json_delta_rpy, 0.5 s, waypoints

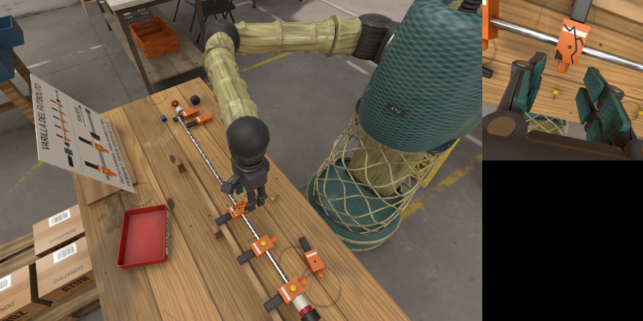R 758 -102 130, 0 0 -100, -18 -98 0, 50. Base. Camera 983 158 734, -38 -48 -79, -75 66 -4

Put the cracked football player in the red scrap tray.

{"arm": {"position": {"x": 0.0, "y": 1.3, "z": -40.4}, "rotation": {"roll": 0.0, "pitch": -0.2, "yaw": 0.0}}, "base": {"forward": 0.1, "left": 0.0, "turn_left": 0.0}}
